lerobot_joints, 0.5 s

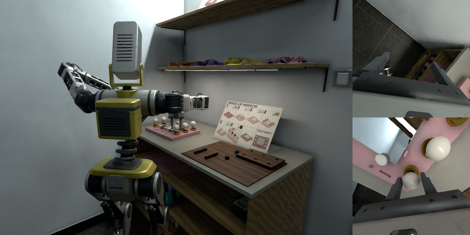R joints 82 29 -87 73 -97 88 38, 538 -162 82, 0 0 -100, 10 -99 0, 48. L joints 138 44 -144 122 -85 74 -48, 392 286 169, 12 32 -94, 94 -34 0, 110. Torso joints 388. Base. Camera -902 -377 493, 96 14 -22, 15 -99 -1
{"right_j1.pos": 82.1, "right_j2.pos": 28.6, "right_j3.pos": -86.5, "right_j4.pos": 72.8, "right_j5.pos": -96.6, "right_j6.pos": 87.9, "right_j7.pos": 38.4, "right_grip.pos": 44, "left_j1.pos": 138.3, "left_j2.pos": 44.3, "left_j3.pos": -143.8, "left_j4.pos": 122.1, "left_j5.pos": -84.6, "left_j6.pos": 74.2, "left_j7.pos": -47.5, "left_grip.pos": 100, "t1.pos": 387.8, "forward.pos": 0.0, "left.pos": 0.0, "turn_left.pos": 0.0}

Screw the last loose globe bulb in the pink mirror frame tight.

{"right_j1.pos": 82.1, "right_j2.pos": 28.5, "right_j3.pos": -86.6, "right_j4.pos": 72.8, "right_j5.pos": -96.5, "right_j6.pos": 87.8, "right_j7.pos": 34.3, "right_grip.pos": 31, "left_j1.pos": 138.3, "left_j2.pos": 44.3, "left_j3.pos": -143.8, "left_j4.pos": 122.1, "left_j5.pos": -84.6, "left_j6.pos": 74.2, "left_j7.pos": -47.5, "left_grip.pos": 100, "t1.pos": 387.8, "forward.pos": 0.0, "left.pos": 0.0, "turn_left.pos": 0.0}
